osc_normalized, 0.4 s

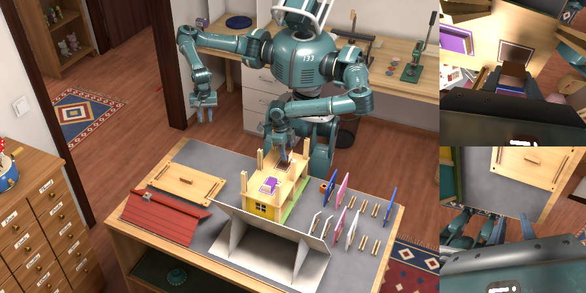R 448 -260 286, 0 0 -100, 49 -87 0, 30. L 427 103 208, -1 21 -98, -100 -2 0, 47. Base. Camera 1702 602 1419, -64 -41 -65, -49 87 -6

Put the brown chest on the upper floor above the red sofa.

[0.000, 0.000, 0.000, 0.000, 0.000, 0.000, 0.46, 0.000, -0.060, -0.106, 0.010, 0.000, -0.035, 0.29, 0.000, 0.000, 0.000]
